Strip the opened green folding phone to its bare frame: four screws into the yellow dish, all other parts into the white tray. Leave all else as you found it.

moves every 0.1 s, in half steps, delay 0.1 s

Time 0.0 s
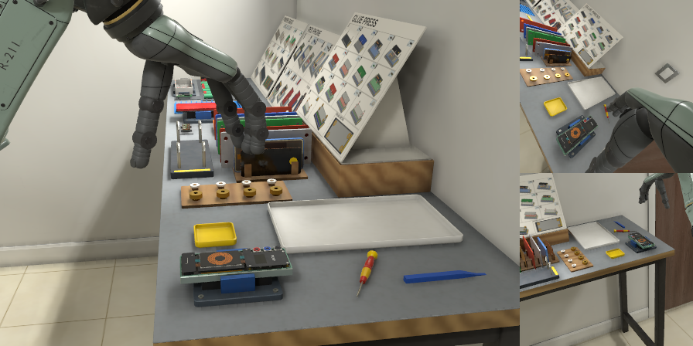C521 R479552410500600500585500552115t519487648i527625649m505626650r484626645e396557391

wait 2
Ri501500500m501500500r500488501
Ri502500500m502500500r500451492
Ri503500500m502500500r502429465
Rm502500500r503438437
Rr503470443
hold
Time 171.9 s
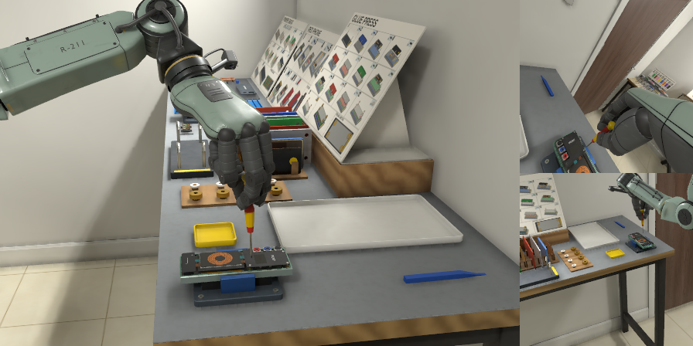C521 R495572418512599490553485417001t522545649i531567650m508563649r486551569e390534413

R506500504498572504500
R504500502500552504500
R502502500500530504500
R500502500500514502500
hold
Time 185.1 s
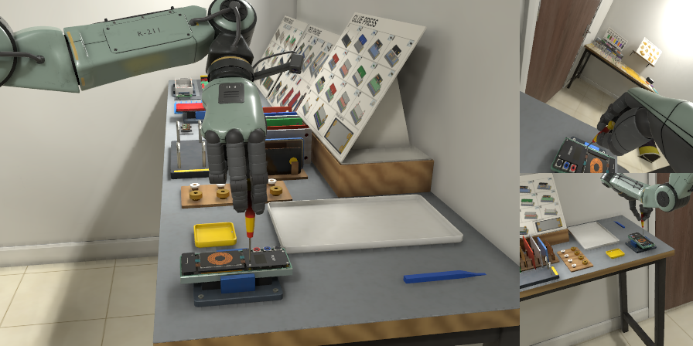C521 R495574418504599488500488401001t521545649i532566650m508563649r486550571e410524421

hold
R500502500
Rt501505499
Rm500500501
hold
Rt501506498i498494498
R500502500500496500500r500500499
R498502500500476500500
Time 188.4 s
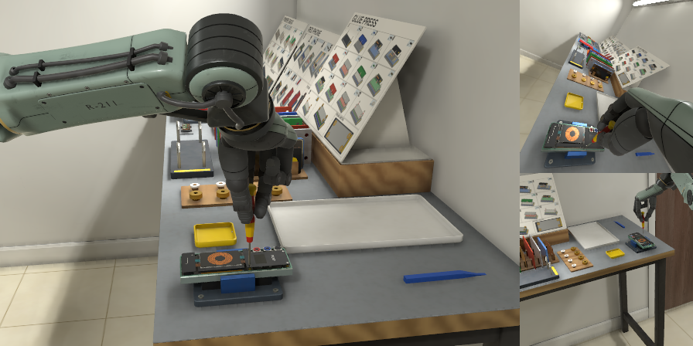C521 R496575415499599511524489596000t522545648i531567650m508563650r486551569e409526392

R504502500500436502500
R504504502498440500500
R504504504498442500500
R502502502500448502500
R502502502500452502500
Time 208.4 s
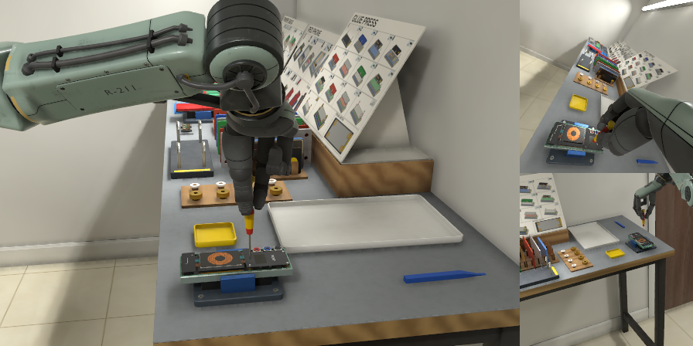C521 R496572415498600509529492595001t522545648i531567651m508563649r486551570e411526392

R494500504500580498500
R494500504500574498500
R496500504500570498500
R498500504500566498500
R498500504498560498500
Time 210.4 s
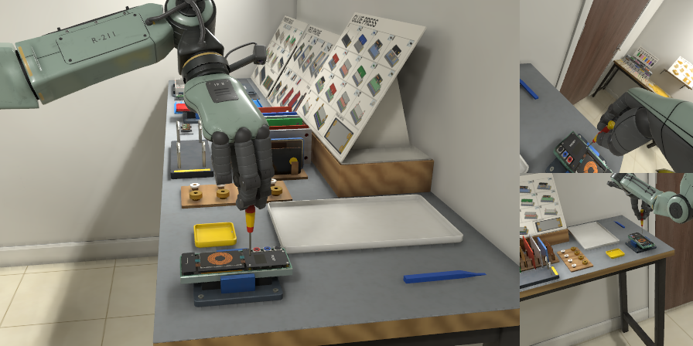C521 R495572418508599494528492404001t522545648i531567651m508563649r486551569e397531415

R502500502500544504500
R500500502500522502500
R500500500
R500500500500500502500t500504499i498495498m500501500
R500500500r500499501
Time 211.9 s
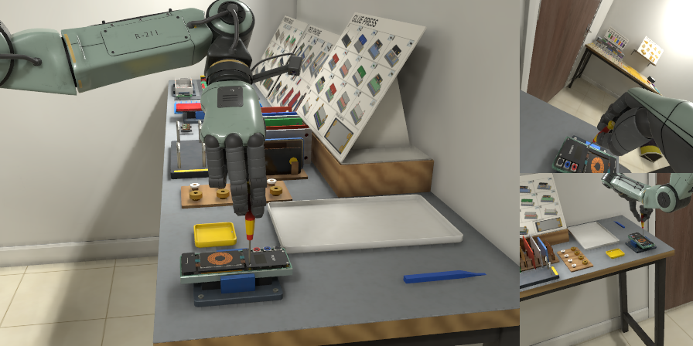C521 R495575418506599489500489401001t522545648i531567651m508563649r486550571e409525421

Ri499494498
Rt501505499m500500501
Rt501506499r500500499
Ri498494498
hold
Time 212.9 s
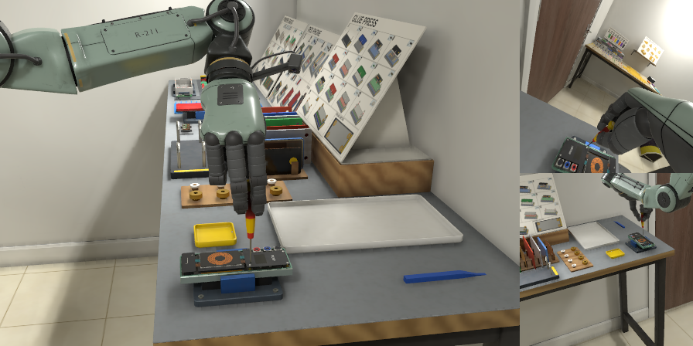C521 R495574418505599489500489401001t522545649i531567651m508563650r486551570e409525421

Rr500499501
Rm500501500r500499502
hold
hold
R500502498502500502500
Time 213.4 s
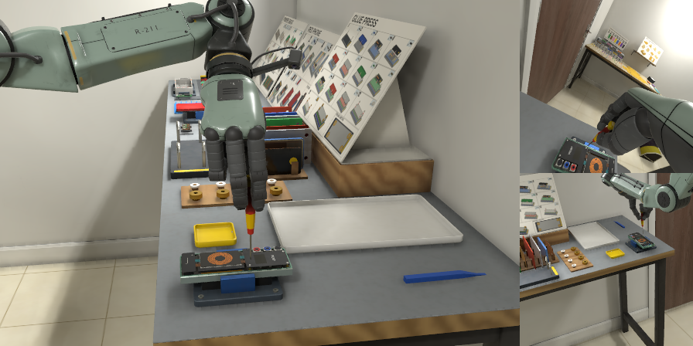C521 R495573418505599489500489401001t521544649i531567651m508563650r486550571e409525421

R500504498504502504500
R500506498
R502508500
R500510500
R500508500
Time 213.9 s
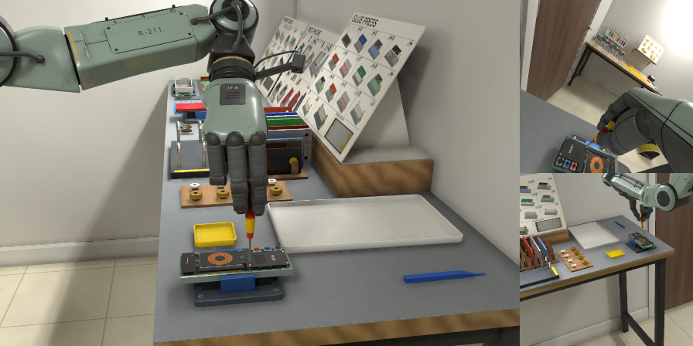C521 R496574418504600491499491400001t521545649i531567650m508563650r486550572e410524421

hold
hold
R500504500t501505498
Rt501506498i498494498m500499500r500500499
hold
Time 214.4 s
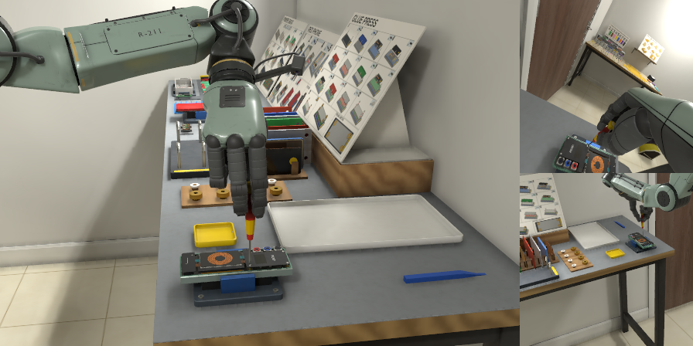C521 R495575418504599491499491400001t521545649i531567650m508563649r486550572e410524421

Rr500501498
hold
R500502500500496500500
R498502500500476500500
R496504498500454500500
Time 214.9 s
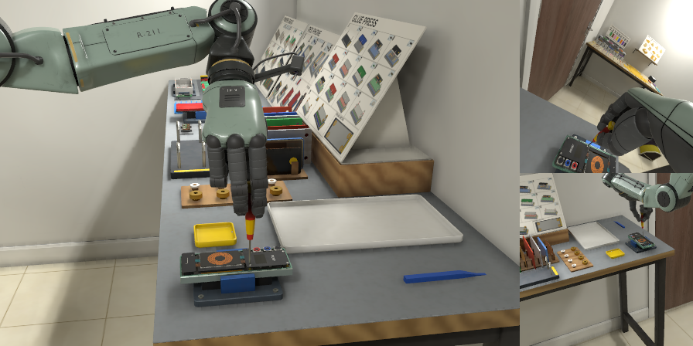C521 R496575418504599491503491400001t521545648i531567650m508562649r486551570e410524421

R494504498500434500500
R494504498500420500500
R494504496500418500500
R494504494500422500500
R496504496500426498500
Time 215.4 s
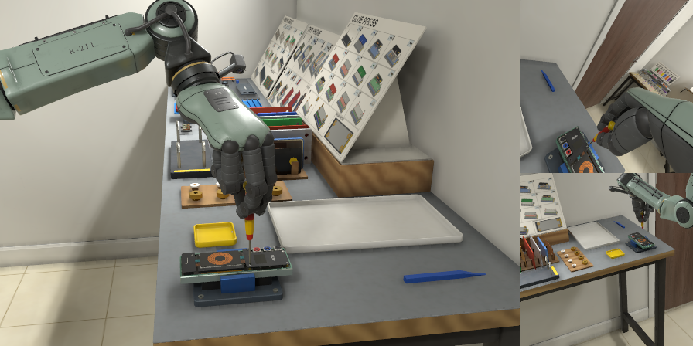C521 R495575418508600495564491424001t522545648i531567650m508562649r486551570e390534412

R498504496500432498500
R498504494502438498500
R498504494502442498500
R498504496500444500500
R498504496500446500500
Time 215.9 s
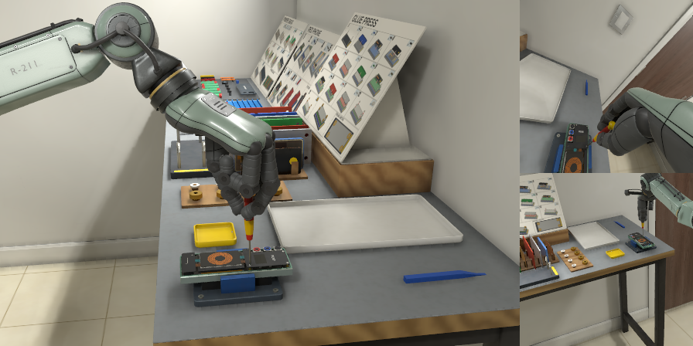C521 R494575417510600501596491474000t522545648i531567650m508562649r486551570e376538403

R500504496502446500500
R500504496502446500500
R500504496500446500500
R502504496500444500500
R502504496502442500500
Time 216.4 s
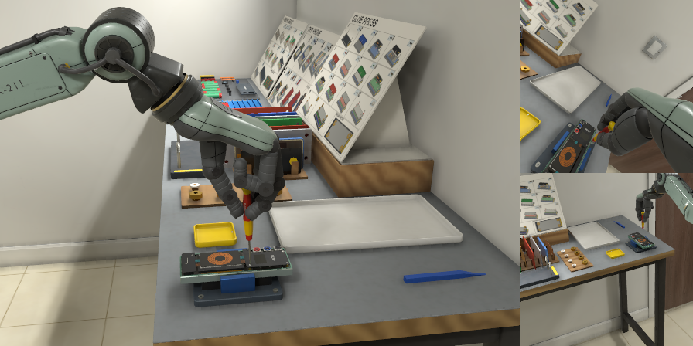C521 R494575416508600505597491524000t522545648i531567650m508562649r486551570e377538401

R502504496502442500500
R502504496500440500500i499493498m500501501
R504504496500434502500
R506504496500428502500
R506504498500422502500
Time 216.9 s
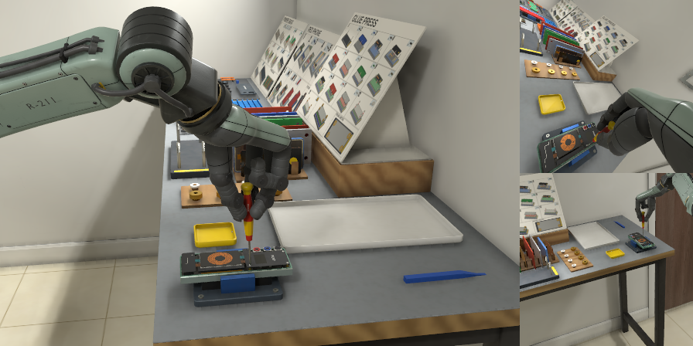C521 R495575415504600509567491574000t522545648i532566651m507562650r486551570e390535396

R506504498502422502500
R506500498502422502500
R504496500500424500500
R504496502500428500500
R504496502500432502500
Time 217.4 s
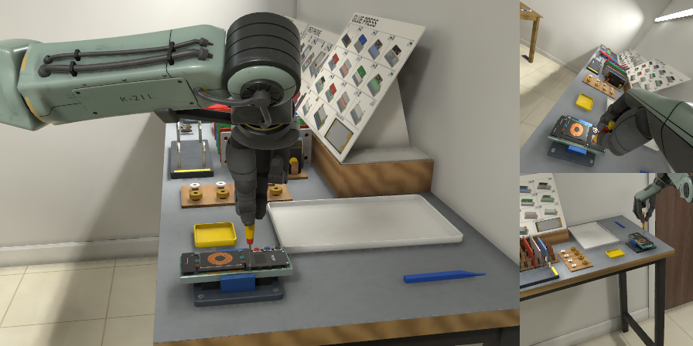C521 R496576415497600509501491600001t521545648i532566651m507563650r486551570e415523392

R506498502500436502500
R506498502500440500500
R504498502500444500500
R502496502498458502500
R500496502498480502500
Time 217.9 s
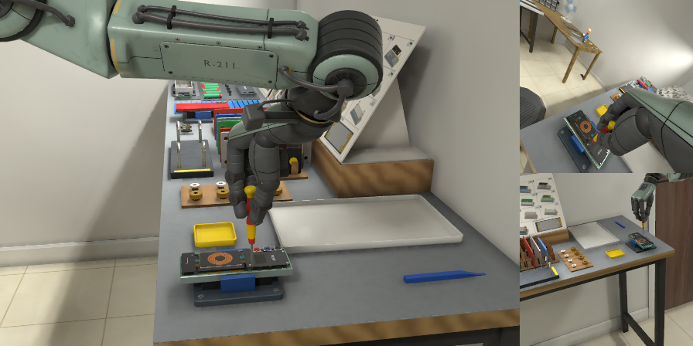C521 R497576415492599507447490584001t521545648i532566651m507563650r486551570e437505394

R498494500500500500500
R498490500500510500500t501505499i498494498m501500499
R498488498500524500500t500504499i498495498r500499501
R498492498500542500500m500501500
R496496498500554500500t501504499r500499502
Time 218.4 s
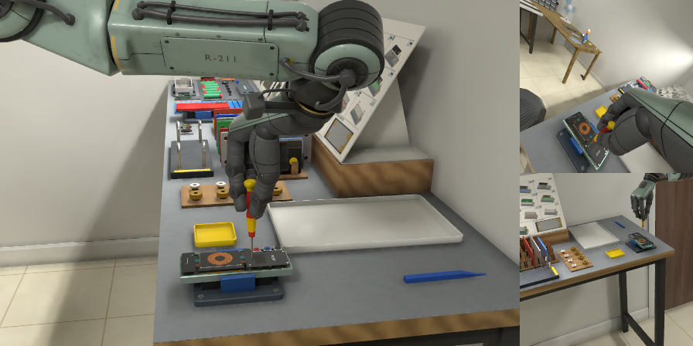C521 R497573415493599507459491591001t521544649i531566651m508563649r486550570e433509393

R494496498500560500500t501505498r500500501
R494496498500566500500t501506498i498494498m500499500r500501500
R494496500500568500500r500501499
R494496500500572498500r500500498
R496498500500576498500
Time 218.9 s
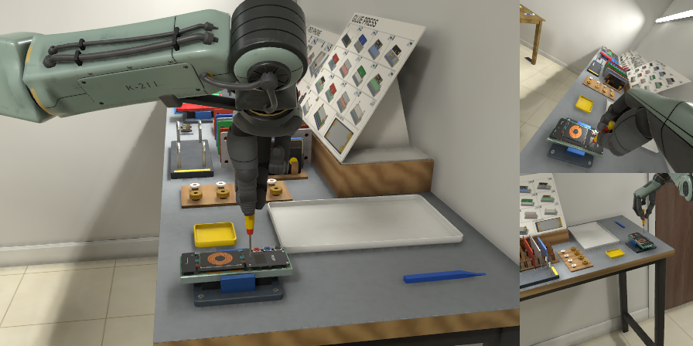C521 R496572415497600509513492599001t521545648i531567651m507562650r486551571e416522392

R494500502502580498500
R494500502502580498500
R494500504500576498500
R496500504500572498500
R496500504500568500500
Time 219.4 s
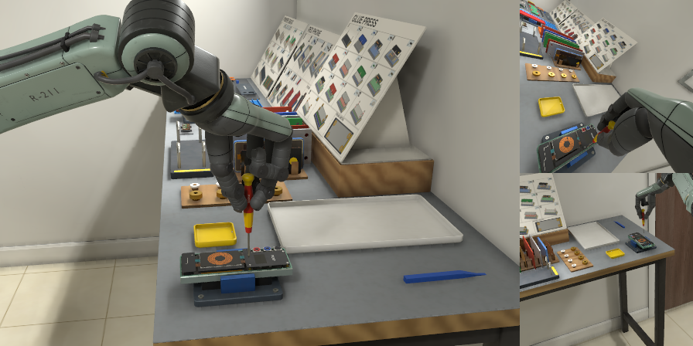C521 R495572415504599509576491565001t521545648i531567651m507562650r486550569e391534396

R498500504498562500500
R500502504498558498500
R498502504498556498500
R498500504498556500500
R500500504498554500500
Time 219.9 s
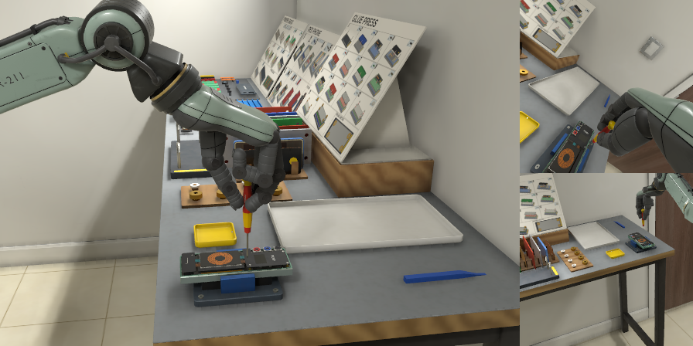C521 R494572416508600505599491513001t521545648i531567651m507562650r486550569e377538400

R500502504498554498500
R500502506498556498500
R502500506498558500500
R502498504498560500500
R502500504498560500500
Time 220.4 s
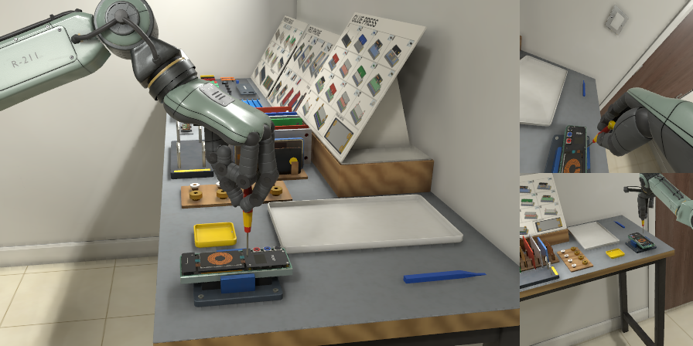C521 R494572417510599500591491460001t521545648i531567651m507562650r486550569e377538404

R504500506500564500500
R504500506500572502500
R504500506498578502500
R506500504498582502500
R506500504500584504500
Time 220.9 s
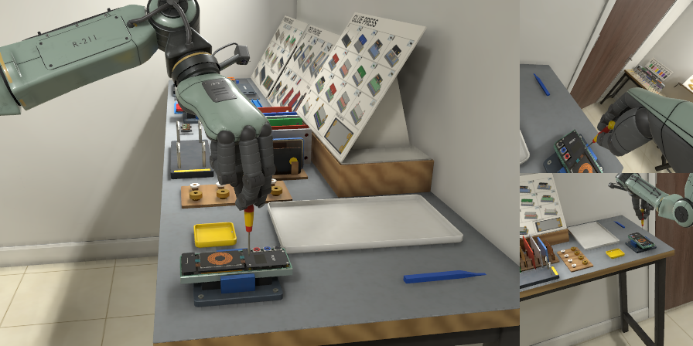C521 R495572418509599494545490411001t521545648i531567651m507562650r486550569e391533412

R504500504500572504500
R504500502498548502500
R502502500500524502500
R498500500500508502500
R498500500500502502500t501504499i499494498m501501500
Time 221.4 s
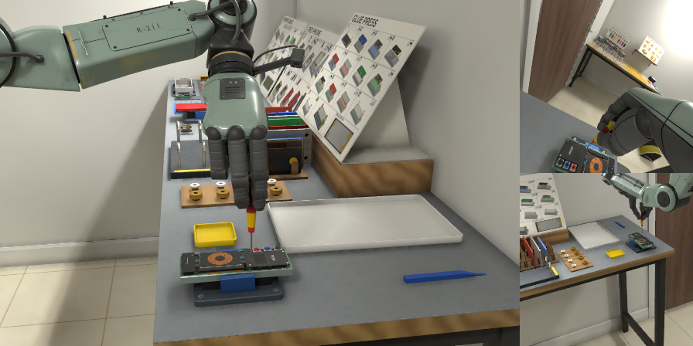C521 R496572418504599491500491400001t521545648i531567651m507562650r486550569e409524421

Ri499495498r500500501
Rr500500502
Rt500504499
hold
R498500500
R498504502496500500500
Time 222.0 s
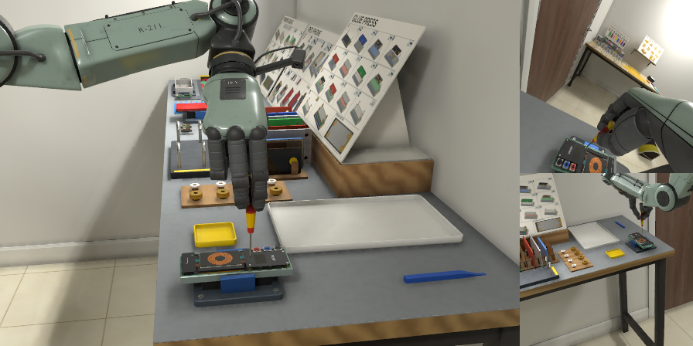C521 R496572418504599490500490400001t521545648i531567650m508563649r486550571e410524421

R500508502494500498500
R500510500
R498510500
R500508500
R500504500
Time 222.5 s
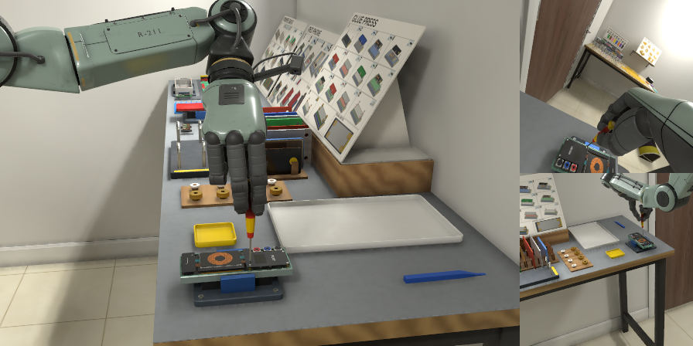C521 R495574418504599488499488401001t521545648i531567650m508563649r486550571e410524421

hold
hold
hold
R500492500
R500486500
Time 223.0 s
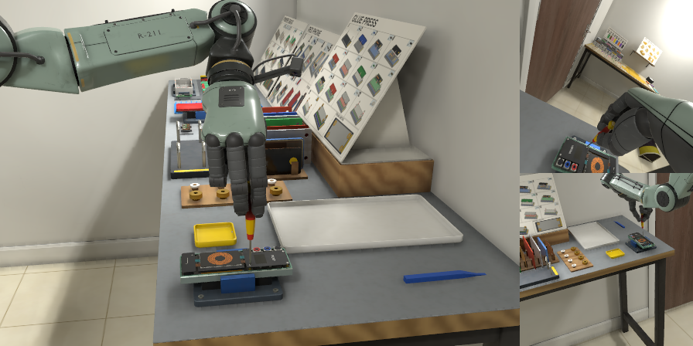C521 R495575418504599488500488401001t521545648i531567650m508563649r486550571e410524421

R500486500
R500492500
R500496502
hold
hold
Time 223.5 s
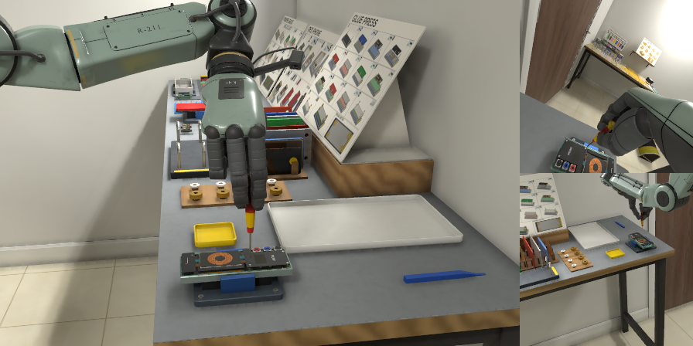C521 R495572418505599488500488401001t521545648i531567650m508563649r486550571e410524421

hold
R500506498
R500512498502500502500
R500514498
R500510500
hold
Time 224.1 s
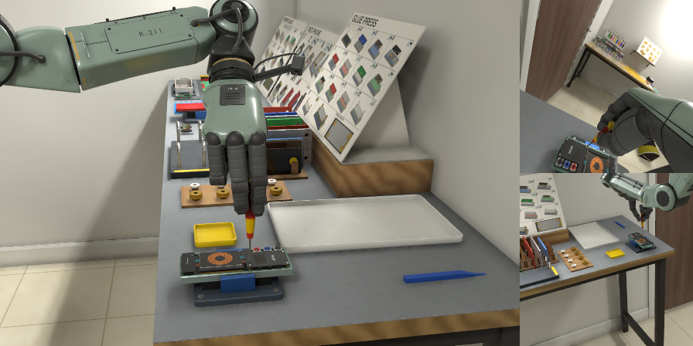C521 R495575418504599489500489401001t521545648i531567650m508563649r486550571e410524421

R500502500
hold
hold
R500492500
R500484500
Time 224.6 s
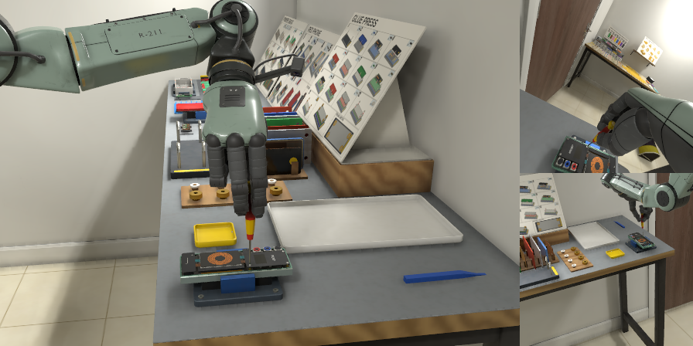C521 R495575418504599489500489401001t521544648i531567650m508563649r486550571e410524421

R500486500
R500492502
hold
hold
hold
R492498508500478494500
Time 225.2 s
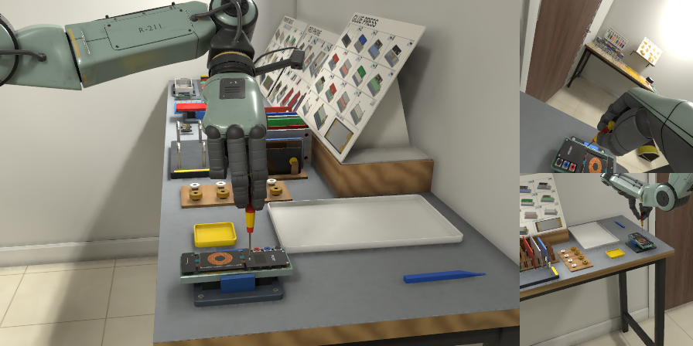C521 R495572418504599489500489401001t521544648i531567650m508563649r486550571e410524421

R481496515500456490500
R471496519500444488500t501505499i499494498m500499500
R469496521500436486500
R467498537499436484500t501506498m500499499r500500499
R462500561500444486500i498494498
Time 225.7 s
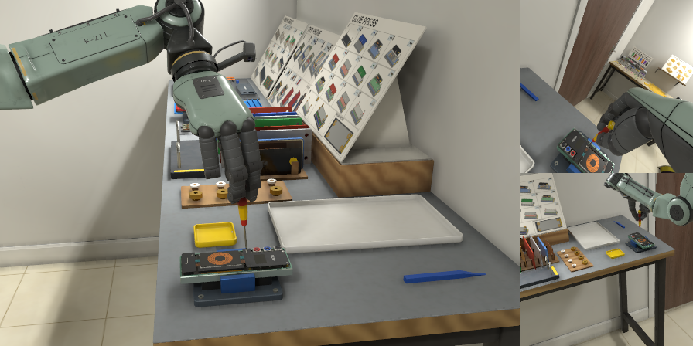C521 R491571423516599493538488408001t522545649i532567650m508563650r486550571e391533415

R459502585500452488500
R459502599500458490500r500501499
R459502601500462490500
R461504595502466492500
R467514575502474494500
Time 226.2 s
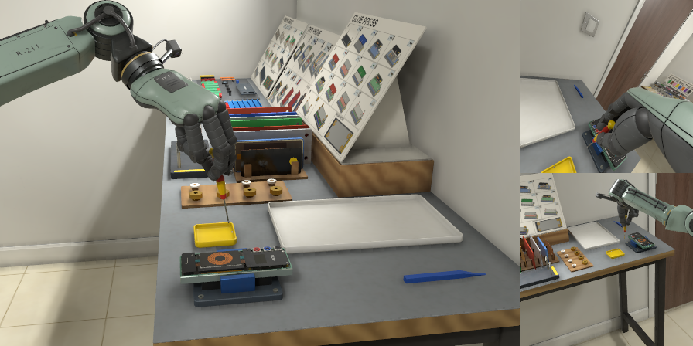C521 R481571446528596502572480434001t522545648i531567650m508563649r486551570e373538409

R478528553502484498500
R487538534502492500500
R493542522
R496532512t501505499
R500514504t500504499i499495498m500500501r500499501
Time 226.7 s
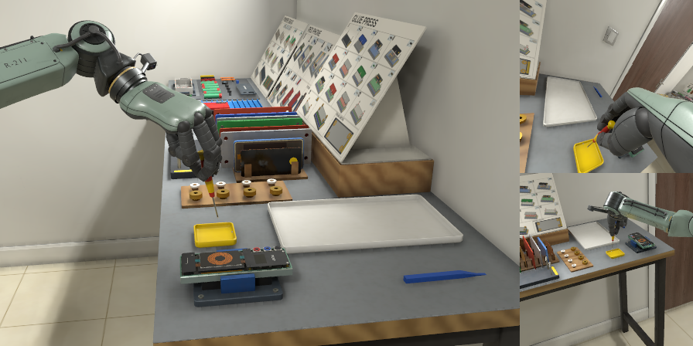C521 R475579459530595506580479444001t522545648i531567650m508563649r486551570e370538409

hold
Rr500499502
hold
hold
R510510500
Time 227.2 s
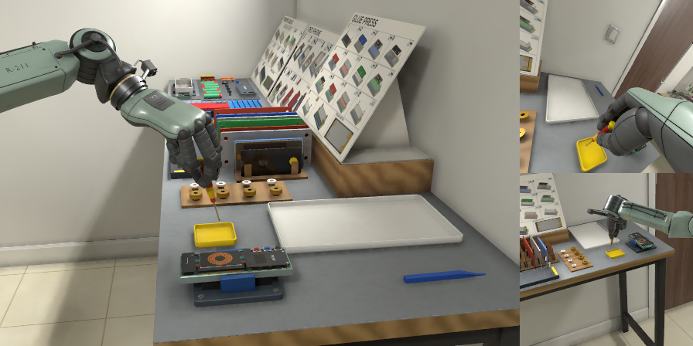C521 R475581460530595507580479444001t521545648i532567650m508563650r486550571e370538409

R518520499
R520516499
R516506501t501505499i498494498m500499499
R514502502t500504499m500500499
R512500502
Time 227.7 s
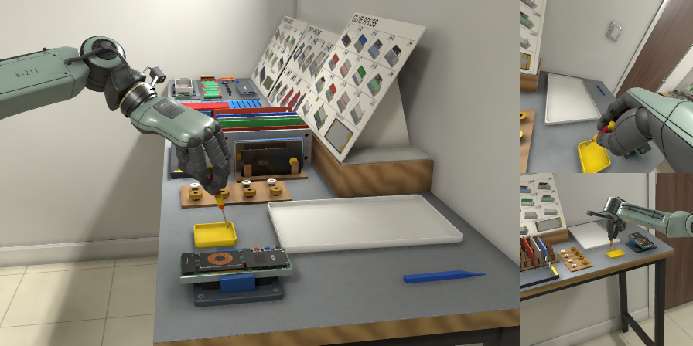C521 R479584460530595507580479444001t521545648i532567650m508563650r486550572e373538411

Ri499495499
Rt501504499
R492494496
R482488489
R470484485
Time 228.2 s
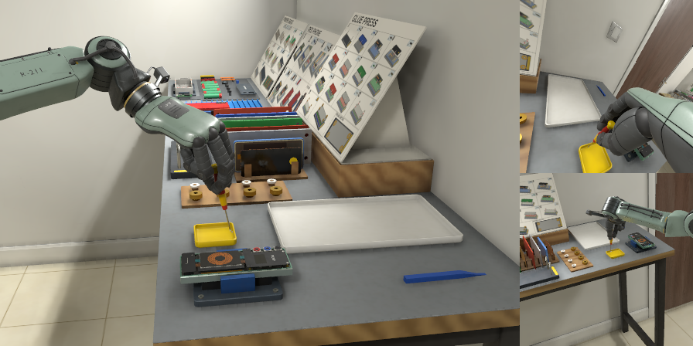C521 R480583460530595507580479444001t521544649i532567651m508563649r486550572e373538411

R469484483
R480490489
R494498496t501505499i498494498
hold
Rt501504499i498495498
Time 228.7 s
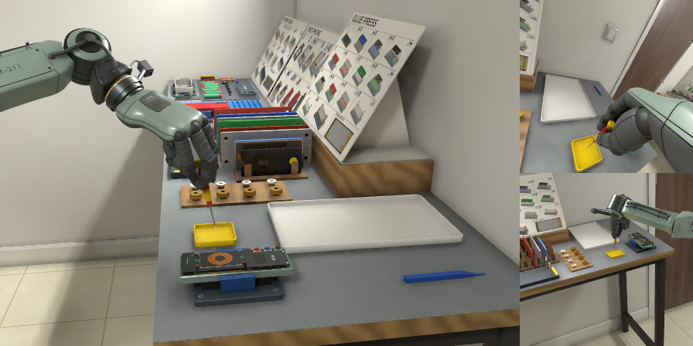C521 R475580457530595507580479444001t521544649i532566651m508563649r486550572e369538407

hold
hold
R506506506502498498500
R514512514504498498500
R517514517504498498500
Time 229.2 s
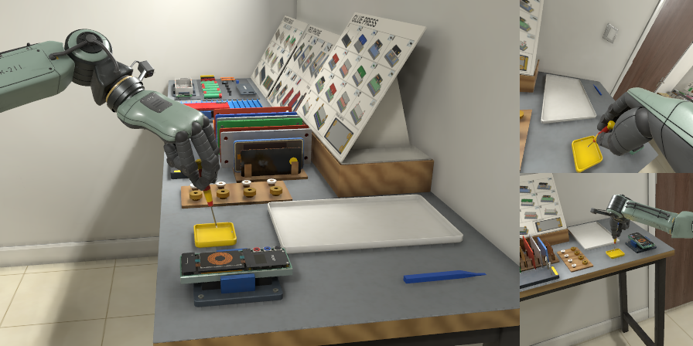C521 R475581457530595508580479444001t521545649i531567651m508563649r486550572e369538407

R518512515504496496500
R514508508
R512504502
R512500500
R512500502
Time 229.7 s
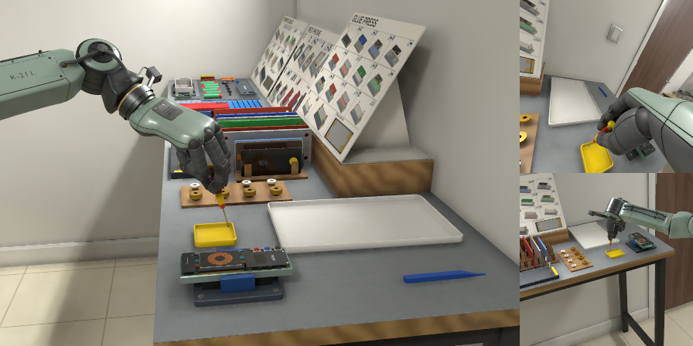C521 R480584461532594511581479445001t522545649i531567651m508563649r486550572e371538409

R508500502
R500498500
R490494496
R482488491
R472484485
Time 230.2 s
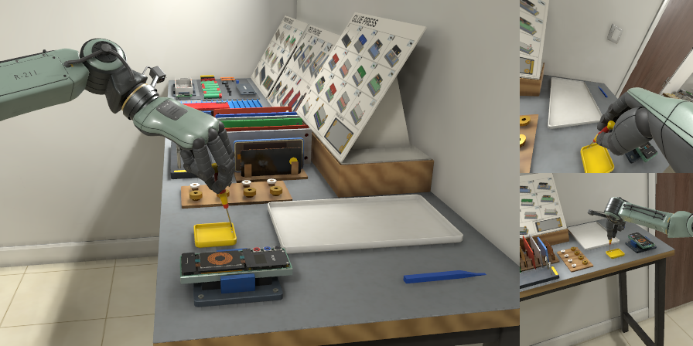C521 R480583460532594511581479445001t522545649i531567651m508563649r486550572e372538409

R469484481
R480490487
R494498496t501505499i499494498
Rm500500501
Rt501504499
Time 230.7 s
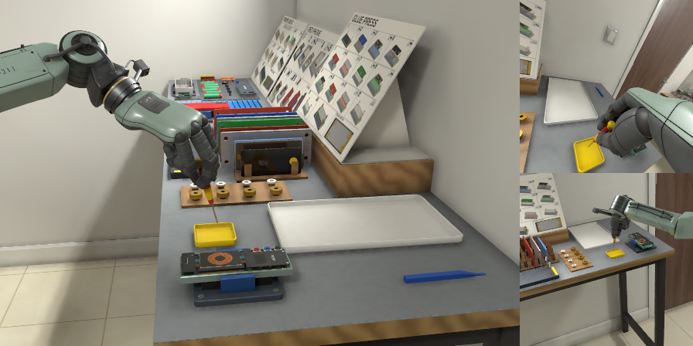C521 R475580457532594511581479445001t522545649i531567651m508563649r486550572e367539405

hold
hold
R506478490
R517458479500502502500
R533456469500518506500
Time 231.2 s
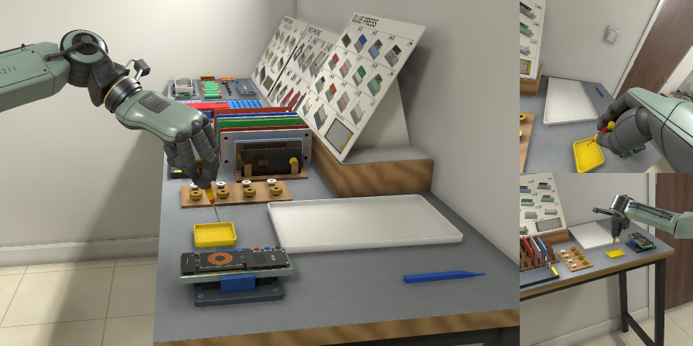C521 R476578457532594511581479445001t522545649i532567651m508563650r486550572e367539406

R545466464500536508500
R555482460500552512500t501505498
R562492456499560516500t501506498i498494498m500500499r500500499
R562494456499562518500
R557496458499558516500r500501498
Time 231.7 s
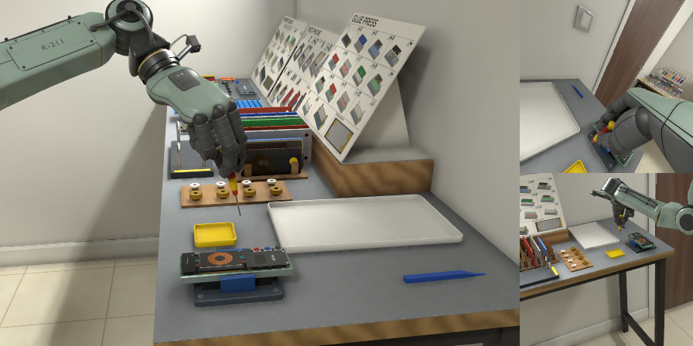C521 R488571446525597501558486420001t522545649i532567651m508563650r486550571e384535417

R553496458500554514500
R551496460500552514500
R543496465500544512500
R535498473498538508500
R531500475500534508500
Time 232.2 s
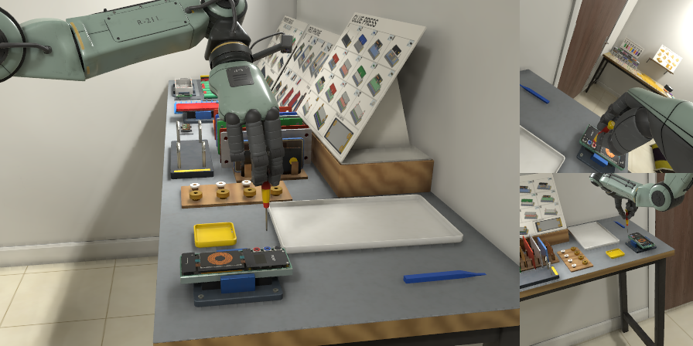C521 R501571434510599493514492401001t521545648i531567651m508563649r486551570e412521427

R529500475500534508500
R525502479500532506500
R514506490500528502500
R504508496500520500500
hold
